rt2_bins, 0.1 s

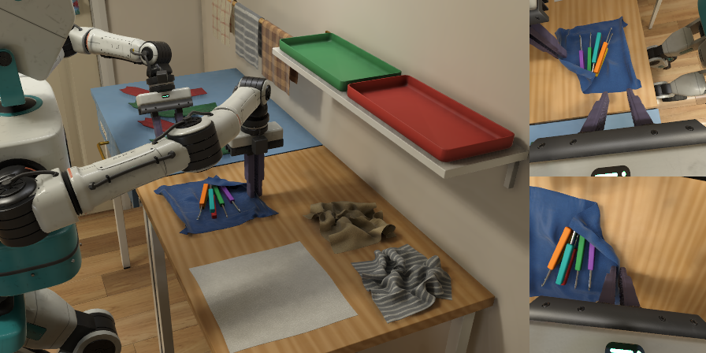R 560 11 801, 0 0 -100, 100 0 0, 8. L 407 163 850, 0 -44 -90, -100 0 0, 40. Base. Camera 96 -1138 1554, 34 80 -50, 92 -39 0

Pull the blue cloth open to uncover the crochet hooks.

0 128 128 128 128 128 128 223 128 128 128 128 128 128 176 128 128 128
